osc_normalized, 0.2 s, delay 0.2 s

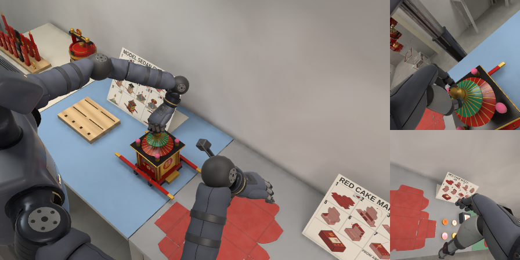R 541 -300 549, 0 0 -100, 100 0 0, 96, tips 15 -12 123, 21 106 124, 4 106 125, -13 107 122, -28 104 102. L 532 268 255, -1 -1 -100, 95 31 -1, 11, tips 15 -29 124, 15 -65 125, 6 -45 63, -10 -42 56, -22 -41 51. Camera 160 -680 1353, 34 59 -73, 89 -45 6

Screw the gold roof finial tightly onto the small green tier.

[0.000, 0.000, 0.000, 0.000, 0.000, 0.000, -1.00, 0.000, 0.000, 0.000, 0.000, 0.000, 0.000, 0.000, 0.000, 0.000, 0.000, 0.000, 0.000, 0.000, 0.000, 0.000, 0.002, 0.001, 0.003, -0.007, -0.008, -0.014, 1.00, 0.000, 0.000, 0.000, 0.000, 0.000, 0.000, 0.000, 0.000, 0.000, 0.000, 0.000, 0.000, 0.000, 0.000, 0.000]
